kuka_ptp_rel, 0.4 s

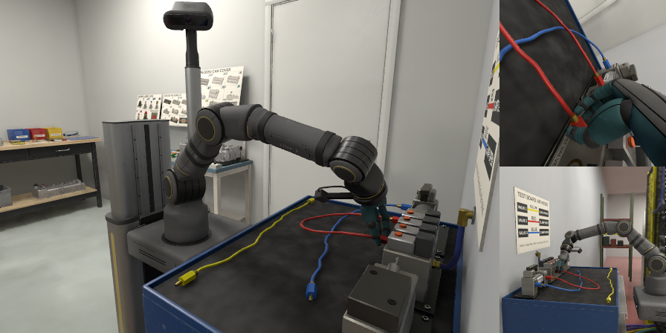R joints 17 38 19 69 32 67 -109, 583 74 57, 25 5 -97, -2 100 5, 18, tips 12 25 104, 18 54 105, 3 56 105. Torso joints 540. Base. Camera 697 -537 324, -58 79 -20, 80 60 0

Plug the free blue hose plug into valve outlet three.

PTP_REL {A1 2.62, A2 -6.10, A3 -0.21, A4 5.87, A5 1.74, A6 -1.25, A7 1.37}
GRIP(28.6)
SET_thumb({thumb_x -0.2, thumb_y -0.2, thumb_z -0.3})
SET_index({index_x -0.1, index_y -0.5, index_z -0.5})
SET_middle({middle_x -0.1, middle_y 0.6, middle_z -0.5})
